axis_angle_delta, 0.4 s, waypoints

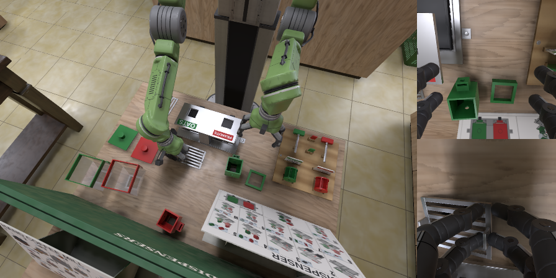R 544 -78 816, 0 16 -99, 3 -99 -16, 7, tips 18 -10 147, 18 13 148, -18 8 145, -18 -9 146. L 421 197 957, 0 0 -100, 0 100 0, 102, tips 18 59 147, 18 -59 147, -18 -60 146, -18 59 146. Base. Camera 742 152 1575, -37 -17 -91, -34 94 -4

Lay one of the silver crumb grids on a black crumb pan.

right position: 0.0 0.0 2.7; rotation: 0.20 0.97 0.17 0.2; gripper: 0.6; thumb: 0.0 0.0 0.0; index: 0.0 -0.1 0.0; middle: 0.0 -1.5 -0.7; ring: 0.0 1.8 -0.9
left position: -0.1 0.0 0.0; rotation: 0.67 -0.74 0.00 0.1; gripper: 10.2; thumb: 0.0 0.0 0.0; index: 0.0 0.0 0.0; middle: 0.0 0.0 0.0; ring: 0.0 0.0 0.0
base: 0.0 0.0 0.0
